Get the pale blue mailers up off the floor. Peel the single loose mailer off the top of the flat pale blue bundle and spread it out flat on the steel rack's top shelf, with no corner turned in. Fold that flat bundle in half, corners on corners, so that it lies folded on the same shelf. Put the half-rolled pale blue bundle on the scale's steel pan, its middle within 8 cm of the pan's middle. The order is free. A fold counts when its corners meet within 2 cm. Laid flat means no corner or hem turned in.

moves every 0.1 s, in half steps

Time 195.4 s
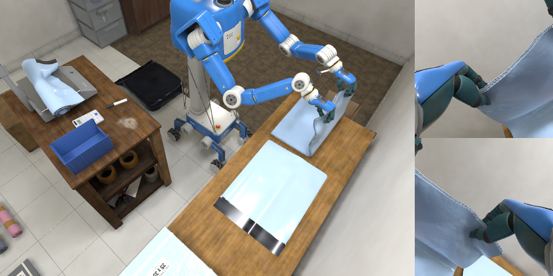C556 R640736433530592474570460440004t526527626i521549625m506543623e537742476 L674736473530592474430540560005t506473625i521456623m509448627e621737573

R558492454495500494500 L560490455495500494500
R557496455493500493500 L557496455493500493500
R551502461495500491500 L552502459493500493500
R542506466495500491500 L542506466495500491500
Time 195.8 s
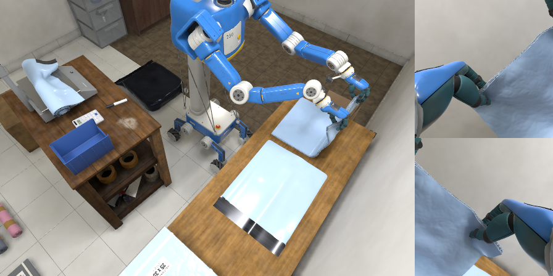C556 R652736423533590471568456442004t526527626i521550625m506543623e544733475 L686736463533590471432544558005t506472625i521456623m509448627e621729565

R525502480 L526504481496500493500
hold
R496490504497500497500
hold
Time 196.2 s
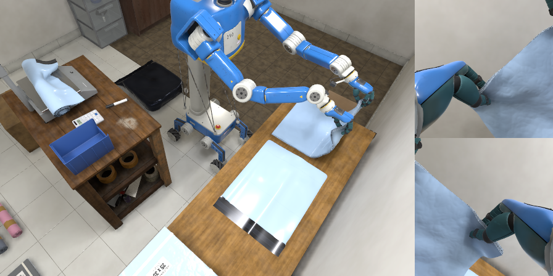C556 R656738420536589470567454442004t526527626i521550626m506543623e546731476 L690737460535589470433546558005t506472625i521456623m509448627e621726563

hold
hold
R493494504500500500500 L494494505
R480496516503498503500 L477496519501498501500
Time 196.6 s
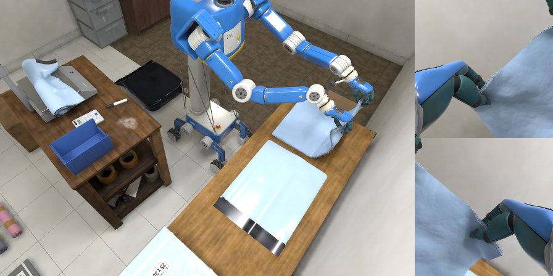C556 R655738420536588470567453443004t526527626i521550626m507543623e546731476 L690737461535588469433547558005t506472625i521456623m509448627e621726563

R461496531504498504500 L458498534503498503500
R445498543505498506500e465538495 L440500547505498506500
R437500550505498506500 L434502553507496507500e497544535
R436506552504496507500 L433508554507496507500e494544538
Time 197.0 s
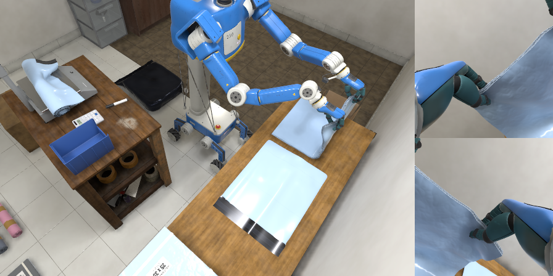C556 R646739427533590473569457442004t526527626i521550625m506543623e539739475 L680738468533590472430543558005t505472625i521456623m509448627e620735570

R436512552504496507500 L434514553e492546538
R436518552 L434518553
R437520553 L434520553
R437524553501500499500 L437524553
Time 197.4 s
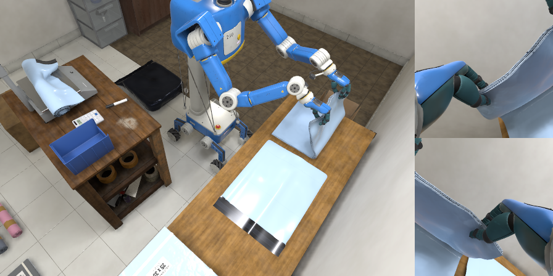C556 R634742437531591474571460443004t526527626i521549625m506543623e530749477 L668743478532591474429541557005t505472625i521456623m509448627e617746578

R439530552500500497500 L439528552499500499500
R445534546495500494500 L445532546497500494500
R455532539493500493500 L453532538495500491500
R471520524 L471518524
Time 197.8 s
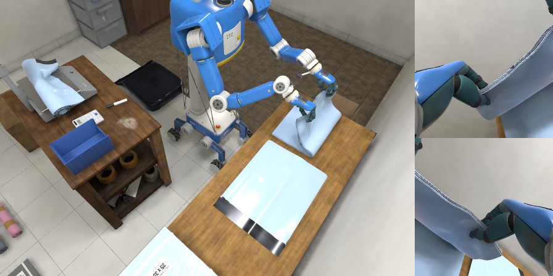C556 R624749446535589472570455444004t526527626i521550625m506543623e518760483 L657750487536589472431545556005t505472625i521456623m509448627e611756588

R487504512499500499500
R497496503 L497496503
hold
hold
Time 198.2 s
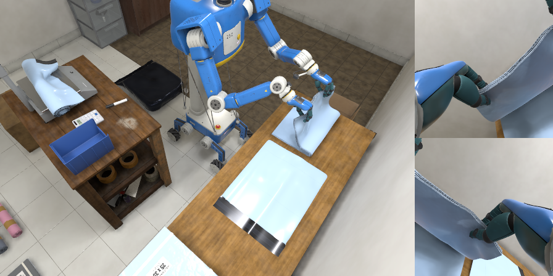C556 R623751447535589471569454444004t526527626i521550625m506543623e517761484 L656751488536589472431546556005t505472625i521456623m509448627e610757590

hold
hold
hold
R497494503
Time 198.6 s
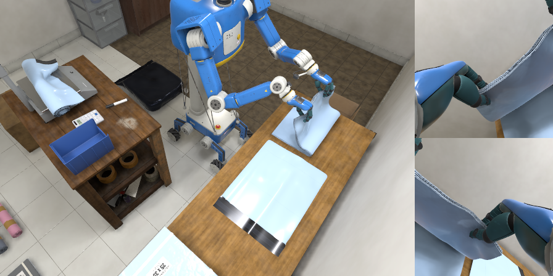C556 R622751447535589471569454444004t526527626i521550625m506543623e517761484 L656751488536589472431546556005t505472625i521456623m509448627e610757590

hold
hold
hold
R496496504499500499500 L496496504497500500500
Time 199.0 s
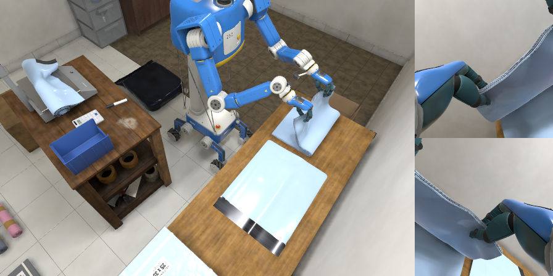C556 R622751447535589471569454444004t526527626i521550625m506543623e517761484 L656751488536589472431546556005t505472625i521456623m509448627e610757590

R484512512496500493500 L485512514493500496500
R471530522491500487500 L472528523489500488500
R461544531486500483500 L461542531486500485500
R459546533485500481500 L459546533484500482500e454542562
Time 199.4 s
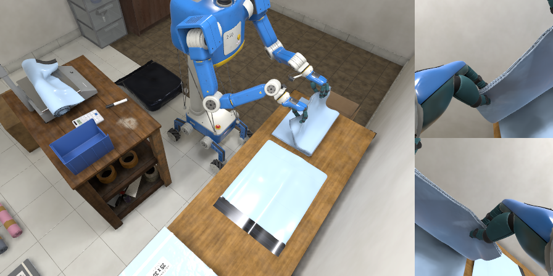C556 R619756450541585466566447447004t526528626i521550626m507543623e509767489 L652756491541585466434553553005t505471625i521455624m509447627e605763596

R462552533485500481500 L462552533484500482500e448538565
R465554530484500480500 L465554530485500481500e443536559
R468556530485498481500 L465556527486500483500e439532552
R466556529488500484500e442520555 L465556527488502484500e439528549
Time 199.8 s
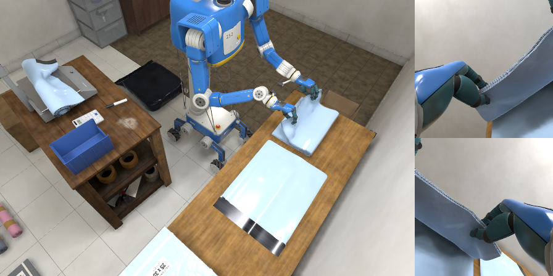C556 R612767455552574458558433453004t526529625i522552626m507545624e495774502 L646767496552575458441566546005t505470624i521454624m509446628e594770608

R468554527491500487500e448512543 L468554527489502488500e443522542
R469554523492500491500e457512545 L469552526492500491500e449518536
R477548519493500493500e468508539 L475546520493500493500
R481536515496500496500e477504525 L480534516
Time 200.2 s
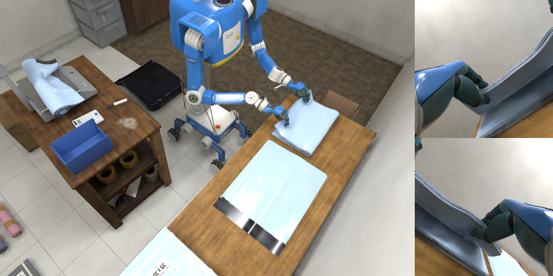C556 R606777460557568454553427457004t526530625i522552626m507545624e486776511 L640777501557568454447573542005t505469624i522454624m509446628e583774615

R488520511497500497500e487500509 L487518509497502497500
hold
hold
L499498501
